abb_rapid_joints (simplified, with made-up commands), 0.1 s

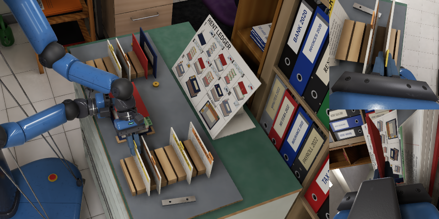R joints -47 -8 84 71 38 24, 491 40 108, 98 21 0, 0 0 -100, 8. L joints -35 21 80 21 -71 144, 522 -180 99, 21 -55 -81, -94 -35 0, 9. Torso joints 803. Base. Camera 552 -1041 1309, 5 66 -75, 100 -2 5
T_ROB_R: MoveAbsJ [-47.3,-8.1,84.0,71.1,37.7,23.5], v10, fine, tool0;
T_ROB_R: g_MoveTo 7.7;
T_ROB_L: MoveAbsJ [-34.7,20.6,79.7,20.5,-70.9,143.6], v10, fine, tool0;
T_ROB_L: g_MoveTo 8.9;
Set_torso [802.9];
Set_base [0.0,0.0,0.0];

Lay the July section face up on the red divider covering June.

T_ROB_R: MoveAbsJ [-47.3,-7.5,81.5,68.8,38.3,26.3], v100, fine, tool0;
T_ROB_R: g_MoveTo 21.7;
T_ROB_L: MoveAbsJ [-34.4,20.6,86.6,20.9,-75.9,145.6], v300, fine, tool0;
T_ROB_L: g_MoveTo 0.0;
